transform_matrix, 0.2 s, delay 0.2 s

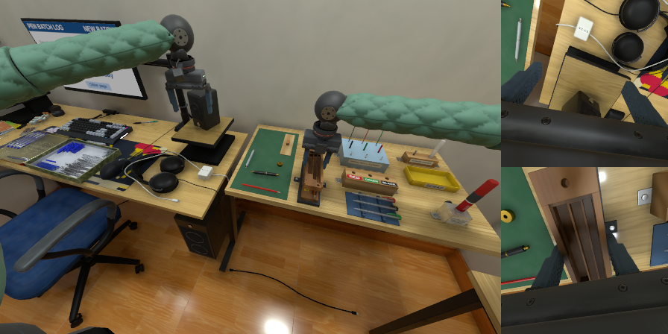R 678 -149 82, 0 0 -100, -15 -99 0, 56. L 733 285 236, 0 0 -100, 0 100 0, 110. Camera 145 11 522, 74 9 -67, 13 -99 0
right matrix: 0.989 -0.150 0.004 0.678 -0.150 -0.989 -0.001 -0.149 0.004 0.001 -1.000 0.082; gripper: 0.056
left matrix: -1.000 -0.001 -0.001 0.733 -0.001 1.000 0.000 0.285 0.001 0.000 -1.000 0.236; gripper: 0.110

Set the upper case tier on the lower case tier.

right matrix: 0.989 -0.150 0.004 0.677 -0.150 -0.989 -0.001 -0.150 0.004 0.001 -1.000 0.079; gripper: 0.050
left matrix: -1.000 0.000 -0.003 0.733 0.000 1.000 -0.001 0.285 0.003 -0.001 -1.000 0.236
